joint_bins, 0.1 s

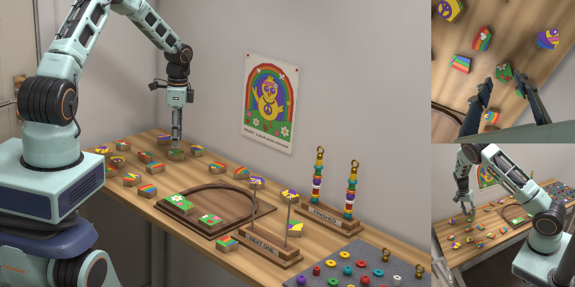R joints -5 48 -22 89 23 46 48, 576 -92 74, 0 0 -100, 96 29 0, 54. Torso joints 383. Base. Camera -1116 -807 848, 87 30 -39, 34 -94 4

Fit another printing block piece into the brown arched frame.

128 130 128 127 128 127 128 99 128 128 128 128
